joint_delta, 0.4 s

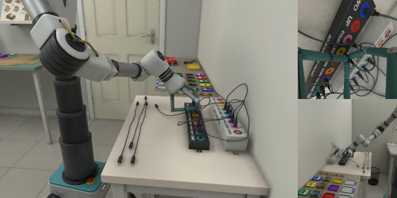R joints 41 25 -88 93 0 -62 82, 616 6 39, 66 10 -74, 73 11 67, 5, tips 0 -5 162, 9 4 168, -10 4 168. Torso joints 514. Base. Camera 611 -817 426, -24 90 -38, 97 25 0

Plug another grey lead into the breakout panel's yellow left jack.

R535489508505636463435495t500502500i486494491m513494492 B500500500
